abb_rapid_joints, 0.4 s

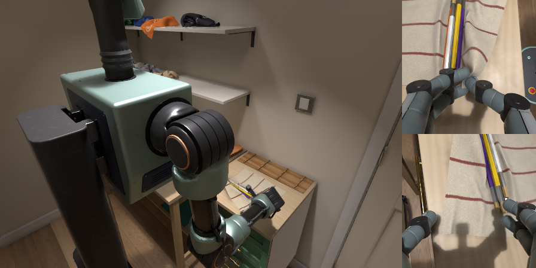R joints 0 -1 84 35 -65 -6, 490 -108 47, 34 53 -78, 94 -16 30, 84, tips 0 -51 146, 12 50 147, -12 50 147. L joints 19 -1 67 31 -81 -5, 537 103 68, 8 -53 -84, -99 1 -10, 0, tips 0 3 143, 12 -7 146, -12 -8 146. Torso joints 844. Base. Camera -161 -494 816, 60 65 -48, 72 -69 -3
T_ROB_R: MoveAbsJ [-0.2,-0.6,84.1,35.3,-65.2,-5.8], vmax, fine, tool0;
T_ROB_R: g_MoveTo 83.9;
T_ROB_R: Set_thumb [0.0,-50.8,145.9];
T_ROB_R: Set_index [11.5,50.3,146.9];
T_ROB_R: Set_middle [-11.5,50.1,147.1];
T_ROB_L: MoveAbsJ [19.2,-1.3,66.6,31.0,-81.4,-5.3], vmax, fine, tool0;
T_ROB_L: g_MoveTo 0.0;
T_ROB_L: Set_thumb [0.0,3.4,143.3];
T_ROB_L: Set_index [11.5,-7.4,145.6];
T_ROB_L: Set_middle [-11.5,-7.6,145.7];
Set_torso [844.0];
Set_base [0.0,0.0,0.0];

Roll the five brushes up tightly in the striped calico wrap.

T_ROB_R: MoveAbsJ [-0.1,0.2,84.0,36.2,-65.2,-5.9], vmax, fine, tool0;
T_ROB_R: g_MoveTo 84.0;
T_ROB_R: Set_index [11.5,50.7,146.9];
T_ROB_R: Set_middle [-11.5,49.8,147.1];
T_ROB_L: MoveAbsJ [19.6,-2.0,66.1,30.4,-81.0,-5.1], vmax, fine, tool0;
T_ROB_L: Set_thumb [0.0,-3.6,140.1];
T_ROB_L: Set_index [11.5,-0.8,142.4];
T_ROB_L: Set_middle [-11.5,-1.1,143.3];
Set_base [-0.9,3.6,0.0];
